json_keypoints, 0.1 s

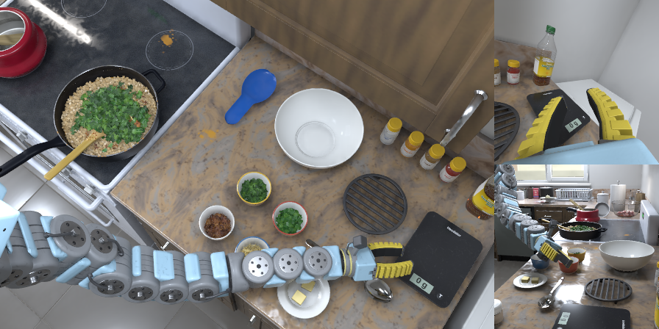R 706 543 170, 73 67 -11, 60 -56 57, 39. Base. Camera 576 119 1375, -24 30 -92, 79 61 -1
{"arm": {"points": [618.0, 462.7, 183.9, 688.5, 559.5, 153.8, 723.7, 526.5, 187.1]}, "base": [0.0, 0.0, 0.000]}

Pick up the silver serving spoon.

{"arm": {"points": [593.2, 469.0, 177.7, 673.4, 559.7, 153.7, 705.4, 520.3, 181.3]}}
